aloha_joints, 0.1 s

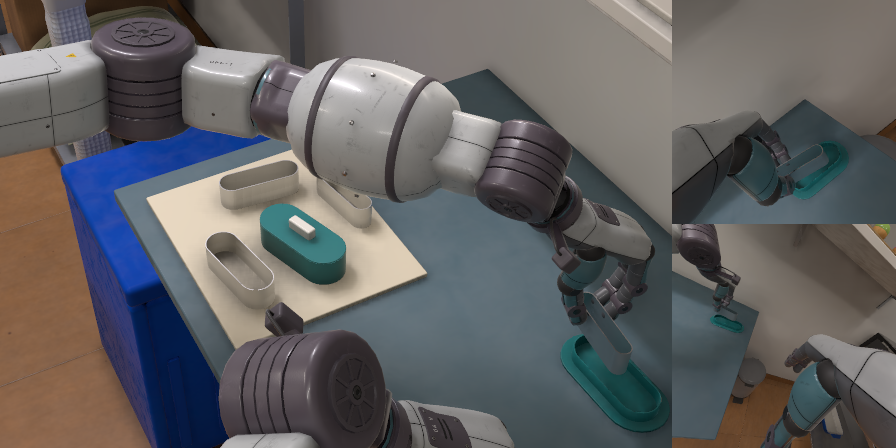R joints 112 54 -70 119 -120 87 -119, 718 -186 254, 0 0 -100, 100 0 0, 119, tips 21 -14 152, 30 130 154, 6 130 155. L joints 109 26 -80 65 52 -67 53, 1002 143 100, -1 -1 -100, -99 -16 1, 17, tips 22 -37 153, 30 -75 154, 5 -75 155. Torso joints 409. Base. Camera 544 -624 1025, 14 71 -69, 98 -19 0
[1.908, 0.457, -1.388, 1.137, 0.902, -1.177, 0.923, 0.15, 0.022, -0.037, 0.153, 0.030, -0.075, 0.154, 0.005, -0.075, 0.155, 1.963, 0.939, -1.225, 2.072, -2.090, 1.521, -2.074, 1.00, 0.021, -0.014, 0.152, 0.030, 0.130, 0.154, 0.006, 0.130, 0.155, 0.409, 0.000, 0.000, 0.000]

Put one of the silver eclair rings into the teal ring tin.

[1.912, 0.394, -1.431, 1.061, 0.847, -1.192, 1.047, 0.02, 0.023, -0.048, 0.149, 0.030, -0.067, 0.152, 0.006, -0.071, 0.153, 1.965, 0.938, -1.224, 2.073, -2.089, 1.522, -2.073, 1.00, 0.021, -0.014, 0.152, 0.030, 0.130, 0.154, 0.006, 0.130, 0.155, 0.408, 0.000, 0.000, 0.000]
